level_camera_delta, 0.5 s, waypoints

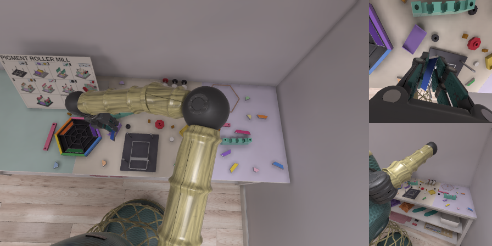R -296 851 301, 22 98 -2, 97 -22 -4, 18. Base. Camera 1000, 5 93 35, 100 -5 0

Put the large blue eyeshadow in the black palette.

R371537471499543494490 B500500500
